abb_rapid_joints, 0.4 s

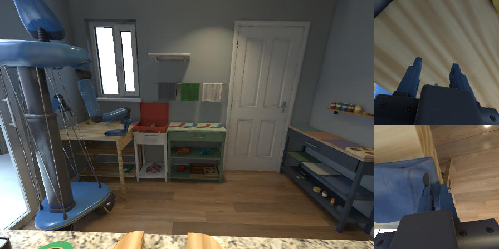R joints 29 2 99 10 -103 -25, 416 -357 810, 5 17 -98, -4 -98 -18, 14. L joints 12 -6 129 4 -104 30, 435 278 934, 34 0 -94, 61 -76 22, 50. Torso joints 701. Base. Camera -1150 -1087 1319, 96 4 -26, 5 -100 2
T_ROB_R: MoveAbsJ [29.1,2.4,98.8,10.5,-103.3,-24.5], vmax, fine, tool0;
T_ROB_R: g_MoveTo 14.4;
T_ROB_L: MoveAbsJ [12.5,-5.9,129.1,4.3,-103.6,29.9], vmax, fine, tool0;
T_ROB_L: g_MoveTo 50.2;
Set_torso [701.1];
Set_base [0.0,0.0,0.0];

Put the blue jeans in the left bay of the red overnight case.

T_ROB_R: MoveAbsJ [30.6,1.5,108.0,11.4,-110.4,-25.0], vmax, fine, tool0;
T_ROB_R: g_MoveTo 38.4;
T_ROB_L: MoveAbsJ [12.6,-6.0,129.2,4.4,-103.6,29.8], vmax, fine, tool0;
